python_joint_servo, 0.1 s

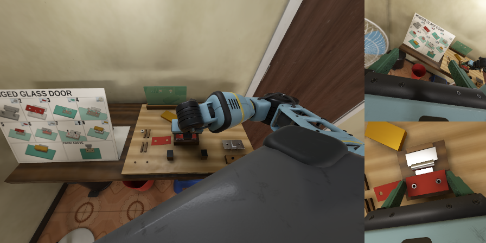R joints 86 44 -76 128 -131 104 102, 443 -200 929, 38 -18 -91, -43 -90 0, 89. L joints 134 144 -42 138 -43 74 5, 165 424 1288, 91 -19 -37, -15 -98 14, 110. Torso joints 452. Base. Head -27 48. Camera 157 -36 1365, 60 -30 -74, -45 -89 0
right.servo_j([1.501, 0.763, -1.329, 2.235, -2.289, 1.811, 1.779])
right.gripper.move(0.089)
left.servo_j([2.332, 2.520, -0.732, 2.416, -0.743, 1.288, 0.094])
left.gripper.move(0.110)
torso.move(0.452)
base.move(0.000, 0.000, 0.000)
head.move(-0.470, 0.836)

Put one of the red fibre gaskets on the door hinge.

right.servo_j([1.494, 0.764, -1.334, 2.232, -2.299, 1.803, 1.778])
right.gripper.move(0.086)
head.move(-0.468, 0.836)
